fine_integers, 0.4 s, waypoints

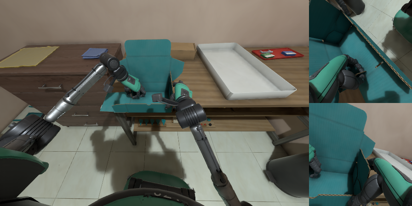R 483 -2 905, 44 31 -84, 90 -21 39, 96, tips 16 -11 123, 21 102 125, 4 106 125, -13 107 122, -28 104 102. L 507 215 851, 17 36 -92, -16 93 34, 22, tips 17 -47 121, 22 -63 123, 5 -104 122, -13 -108 121, -25 -86 109. Base. Head 9 43. Camera 142 13 1267, 62 12 -78, 16 -99 -3
48329,-174,90467,22505,19371,8611,9600,1565,-1063,12293,2100,10154,12487,364,10639,12543,-1254,10720,12179,-2763,10413,10223,50719,21522,85111,-1881,28919,5311,2163,1695,-4671,12083,2173,-6281,12283,534,-10388,12166,-1273,-10752,12070,-2544,-8557,10934,0,0,0,1654,7466

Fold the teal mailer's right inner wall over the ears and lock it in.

48519,-69,90311,22518,19404,8562,8208,1627,-802,12356,2075,9383,12679,368,10657,12541,-1260,10654,12177,-2758,10411,10224,50624,21997,83721,-1839,29038,6115,651,1773,-5601,11621,2169,-5807,12152,585,-11016,12352,-1263,-10677,12074,-2530,-8536,10935,-5,1,1,1654,7466
